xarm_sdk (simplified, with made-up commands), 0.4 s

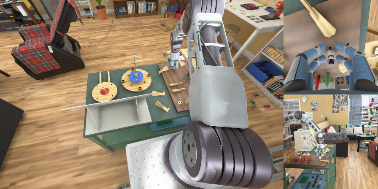R 894 -255 52, -4 -14 -99, 97 -26 0, 27, tips 18 -21 147, 18 22 147, -18 23 146, -18 -23 147. Base. Camera 230 174 703, 55 -13 -82, -22 -98 0
arm.set_servo_cartesian([893.9, -255.4, 51.5, 179.9, 8.2, 75.0])
arm.set_gripper_position(185)
arm.move_thumb(18.4, -21.4, 146.6)
arm.move_index(18.4, 21.9, 146.8)
arm.move_middle(-18.4, 22.9, 146.3)
arm.move_ring(-18.4, -22.7, 146.7)
base.move(0.0, 0.0, 0.0)

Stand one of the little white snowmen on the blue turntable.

arm.set_servo_cartesian([894.0, -255.6, 48.2, 179.9, 8.2, 75.0])
arm.set_gripper_position(68)
arm.move_thumb(18.4, -15.1, 145.1)
arm.move_index(18.4, 13.0, 144.8)
arm.move_middle(-18.4, 15.1, 144.8)
arm.move_ring(-18.4, -14.8, 144.6)
base.move(0.0, -0.1, 0.0)
